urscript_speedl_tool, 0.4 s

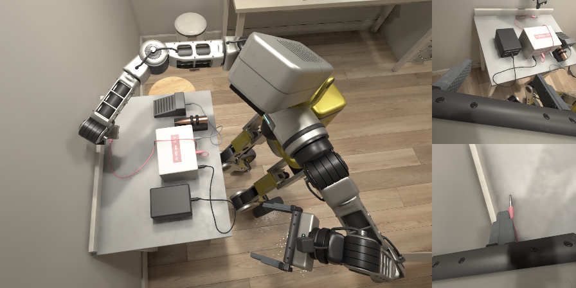R -387 817 424, -24 86 44, 97 24 5, 0. L 134 624 58, -75 61 26, 31 -2 95, 110. Base. Camera 903, 3 91 42, 100 -3 0

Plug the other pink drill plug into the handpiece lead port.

speedl(in_tool([-0.007, 0.007, 0.026, -0.04, -0.09, 0.02]), a=5) # right
rq_move(204) # right
speedl(in_tool([0.000, 0.000, 0.000, 0.00, 0.00, 0.00]), a=5) # left
rq_move(0) # left
set_base([0.000, 0.000, 0.000])
